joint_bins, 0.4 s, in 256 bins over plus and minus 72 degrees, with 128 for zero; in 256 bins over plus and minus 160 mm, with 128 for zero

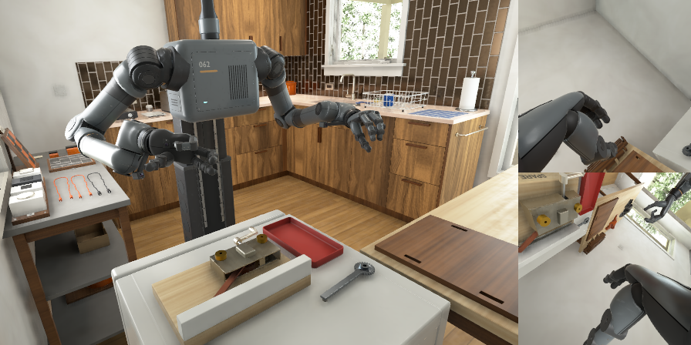R joints -37 41 7 131 -80 7 26, 472 -300 294, 94 -35 -1, 35 93 -9, 96, tips 17 -13 122, 29 106 123, 6 107 125, -13 40 67. L joints -25 34 1 137 50 -19 -15, 508 249 253, 70 -30 -65, -60 25 -76, 36, tips 17 -21 124, 26 -73 125, 6 -73 124, -13 -40 67. Torso joints 781. Camera 1046 -506 482, -78 53 -33, 57 82 -4

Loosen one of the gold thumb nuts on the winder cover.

129 124 112 129 152 110 166 255 128 128 128 128 128 128 128 128 128 128 128 128 128 128 128 128 128 128 128 95 128 128 128 128 128 128 128 128 128 128 128 128 128
